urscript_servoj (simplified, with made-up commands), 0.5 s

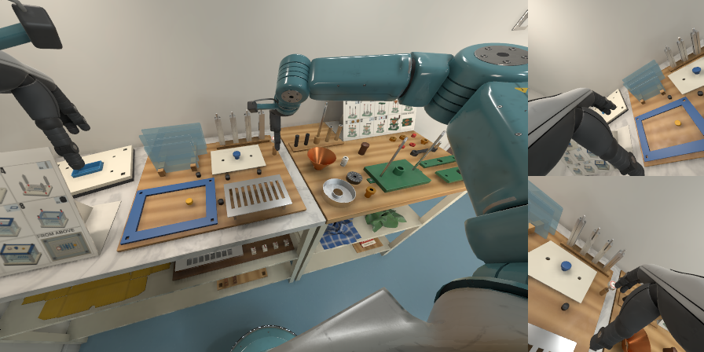R joints 116 45 -106 101 65 -75 79, 592 -245 193, 0 1 -100, 95 -32 0, 90, tips 15 -5 124, 21 99 126, 4 99 125. L joints 124 39 -82 112 80 -101 82, 488 158 344, 0 0 -100, -98 -21 0, 96, tips 15 12 123, 21 -106 124, 4 -106 125. Torso joints 270. Base. Head -22 46. Camera 157 -32 506, 65 -26 -72, -37 -93 0
right: servoj([2.0251, 0.7820, -1.8429, 1.7596, 1.1302, -1.3055, 1.3832])
right: rq_move(17)
right: set_thumb([0.015, -0.005, 0.124])
right: set_index([0.021, 0.099, 0.126])
right: set_middle([0.004, 0.099, 0.125])
left: servoj([2.1642, 0.6819, -1.4260, 1.9579, 1.3937, -1.7660, 1.4264])
left: rq_move(0)
left: set_thumb([0.015, 0.012, 0.123])
left: set_index([0.021, -0.106, 0.124])
left: set_middle([0.004, -0.106, 0.125])
set_torso([0.270])
set_base([0.000, 0.000, 0.0000])
set_head([-0.3810, 0.7981])

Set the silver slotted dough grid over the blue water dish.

right: servoj([2.0249, 0.7725, -1.8430, 1.7529, 1.1318, -1.3095, 1.3837])
right: set_thumb([0.015, -0.005, 0.125])
left: servoj([2.1616, 0.6886, -1.4257, 1.9593, 1.3914, -1.7615, 1.4228])
set_base([-0.051, -0.036, -0.1211])
